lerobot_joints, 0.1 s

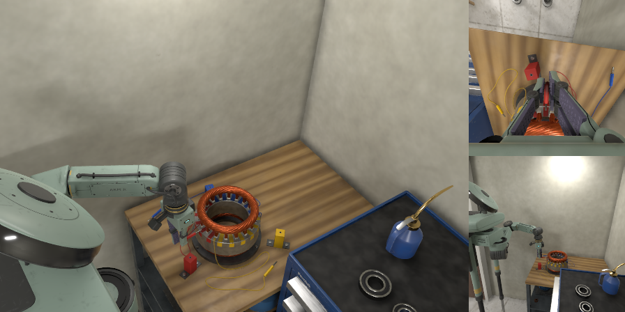R joints -104 108 73 133 -113 -87 -35, 516 178 914, 7 0 -100, -7 100 0, 8. Torso joints 606. Base. Camera 107 -551 1989, 46 58 -67, 81 -59 5
{"j1.pos": -104.3, "j2.pos": 107.8, "j3.pos": 72.7, "j4.pos": 132.8, "j5.pos": -112.6, "j6.pos": -86.7, "j7.pos": -35.4, "grip.pos": 6, "t1.pos": 606.3, "forward.pos": 0.0, "left.pos": 0.0, "turn_left.pos": 0.0}

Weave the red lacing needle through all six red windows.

{"j1.pos": -103.0, "j2.pos": 108.0, "j3.pos": 73.4, "j4.pos": 131.7, "j5.pos": -112.2, "j6.pos": -86.6, "j7.pos": -35.5, "grip.pos": 0, "t1.pos": 606.3, "forward.pos": 0.0, "left.pos": 0.0, "turn_left.pos": 0.0}
